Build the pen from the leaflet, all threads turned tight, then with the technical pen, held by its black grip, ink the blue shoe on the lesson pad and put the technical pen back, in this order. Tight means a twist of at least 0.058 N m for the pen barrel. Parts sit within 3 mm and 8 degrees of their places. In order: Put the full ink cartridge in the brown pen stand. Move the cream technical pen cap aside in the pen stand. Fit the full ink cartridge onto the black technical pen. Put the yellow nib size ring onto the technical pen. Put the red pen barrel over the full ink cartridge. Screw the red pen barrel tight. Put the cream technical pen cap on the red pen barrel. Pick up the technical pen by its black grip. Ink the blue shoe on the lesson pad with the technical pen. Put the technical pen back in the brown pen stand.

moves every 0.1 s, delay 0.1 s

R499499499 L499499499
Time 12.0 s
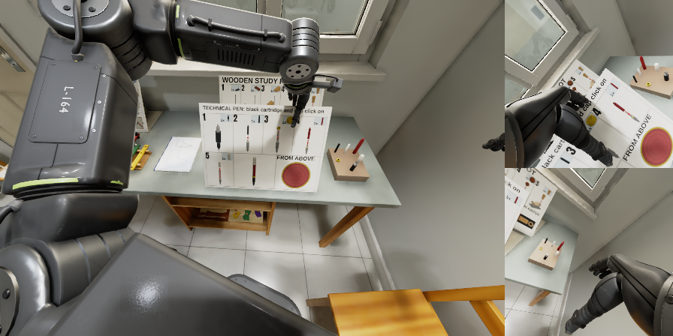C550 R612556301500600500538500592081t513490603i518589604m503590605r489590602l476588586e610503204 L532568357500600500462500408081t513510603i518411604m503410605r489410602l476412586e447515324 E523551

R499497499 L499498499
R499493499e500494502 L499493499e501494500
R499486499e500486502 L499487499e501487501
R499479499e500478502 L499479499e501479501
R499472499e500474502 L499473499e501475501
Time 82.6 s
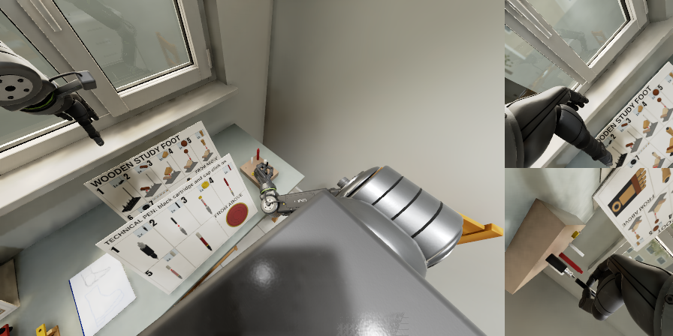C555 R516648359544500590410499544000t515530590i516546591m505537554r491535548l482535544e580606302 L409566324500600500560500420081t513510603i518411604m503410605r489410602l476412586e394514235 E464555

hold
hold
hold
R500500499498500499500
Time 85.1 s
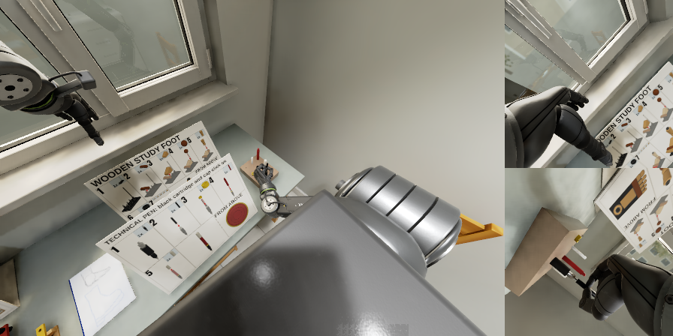C555 R516650359544503590410501544000t514530590i516546591m505537554r491535548l482535544e580610293 L409566325500600500560500420081t513510603i518411604m503410605r489410602l476412586e394514235 E464555

R501504499e498505492
hold
hold
hold
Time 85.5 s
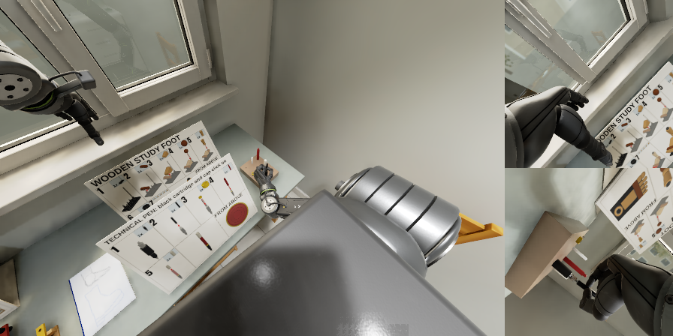C555 R516651359544503590410501544000t514530590i516546591m505537554r491535548l482535544e580611291 L409566325500600500560500420081t513510603i518411604m503410605r489410602l476412586e394514236 E464555

hold
hold
hold
hold
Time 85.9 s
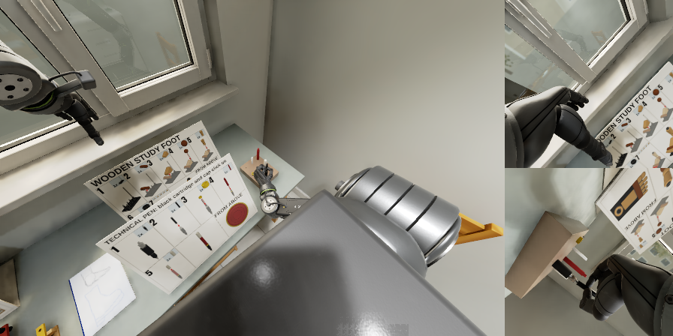C555 R516651359544503590410501544000t514530590i516546591m505537554r491535548l482535544e580611291 L409566325500600500560500420081t513510603i518411604m503410605r489410602l476412586e394514235 E464555

hold
R501499499
R500499500
R500498500
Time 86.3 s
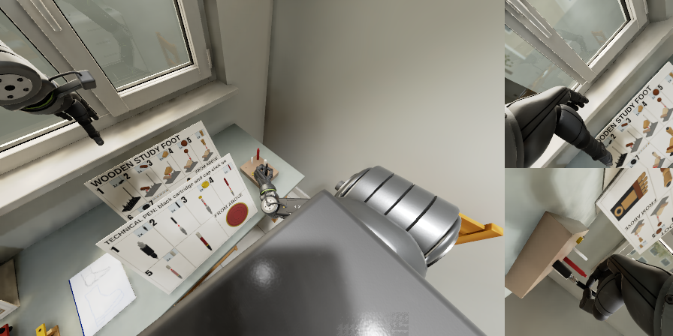C555 R516651359544503590410501544000t514530590i516546591m505537554r491535548l482535544e580611291 L409566325500600500560500420081t513510603i518411604m503410605r489410602l476412586e394514235 E464555

hold
R500498500
R500499500
hold
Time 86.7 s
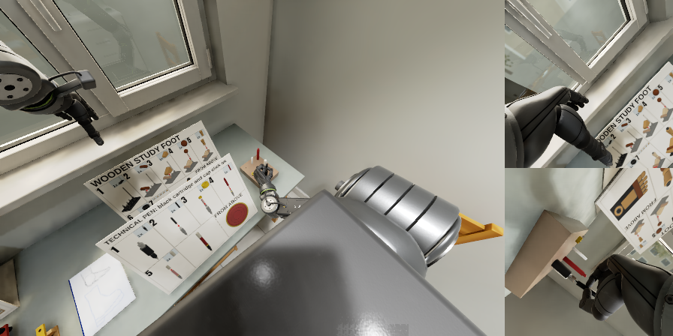C555 R516651359544503590410501544000t514530590i516545591m505537554r491535548l482535544e580611291 L409566325500600500560500420081t513510603i518411604m503410605r489410602l476412586e394514235 E464555

hold
hold
hold
hold
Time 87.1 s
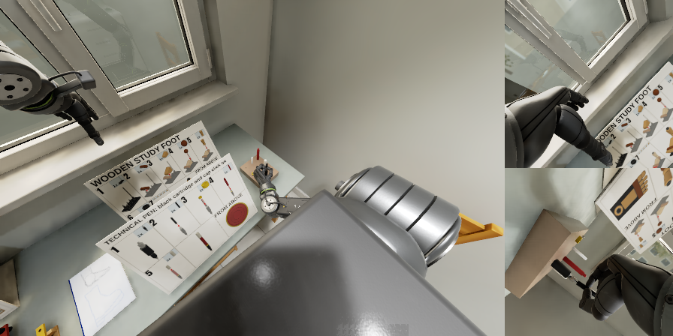C555 R516651359544503590410501544000t514530590i516545591m505537554r491535548l482535544e580611291 L409566325500600500560500420081t513510603i518411604m503410605r489410602l476412586e394514235 E464555

hold
R500500500500500501500t502506498i501494496
R500500500499500502500i502493496l500500499
R500499500498500503500m500501499r500501499
R501499499498500503500
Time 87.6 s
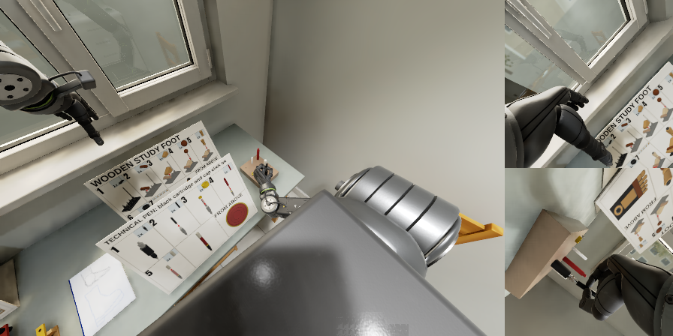C555 R516651359544505589410500544000t514530591i517545591m505537554r491535548l482535543e580611292 L409566325500600500560500420081t513510603i518411604m503410605r489410602l476412586e394514235 E464555

R501500499498500503500t502507497i499493495
R501500500498500504500
R500500500498500504500
R500499500498500503500
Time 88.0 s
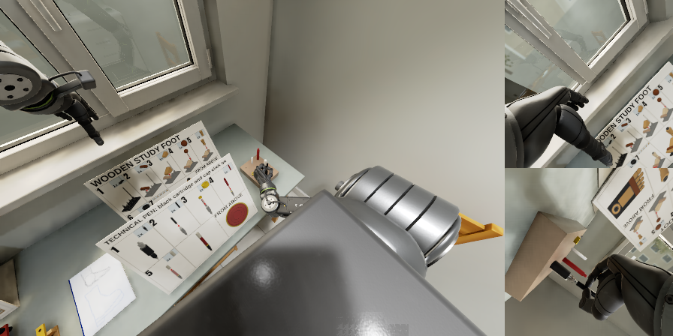C555 R516651359544509589410498545000t514530591i516545591m505538553r491536547l481535543e581610291 L409566325500600500560500420081t513510603i518411604m503410605r489410602l476412586e394514235 E464555

R500499499499500502500
Ri501494497
hold
hold
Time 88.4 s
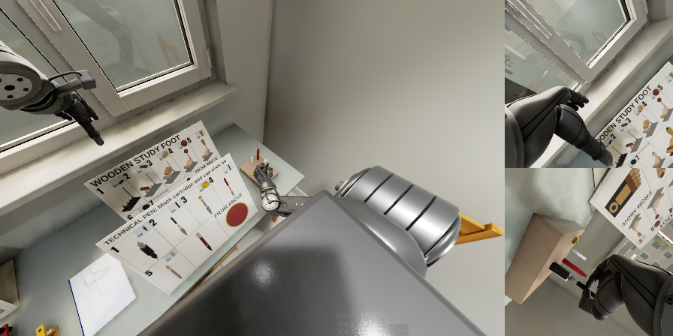C555 R516651359544511589411497545000t514530591i516545591m505538553r491536547l481535543e581610291 L409566325500600500560500420081t513510603i518411604m503410605r489410602l476412586e394514235 E464555

hold
hold
hold
R500500500499500499500
R499500500499500497500
